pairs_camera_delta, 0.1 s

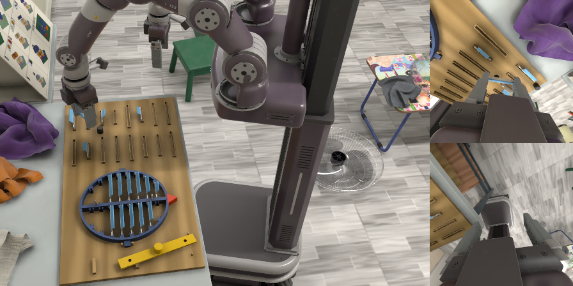R -171 -279 1650, -5 70 71, 12 -70 70, 94. L -356 -71 1438, -4 69 73, -67 -56 49, 53. Base. Camera 1072, 5 -70 -71

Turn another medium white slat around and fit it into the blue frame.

R: position x=+0 y=+0 z=+0 rotation rx=+0.1 ry=+0.0 rz=+0.0 | L: position x=+16 y=+40 z=-39 rotation rx=-0.2 ry=-19.9 rz=-19.0 grip=-8 | base forward=+0 left=+0 turn_left=+0.0
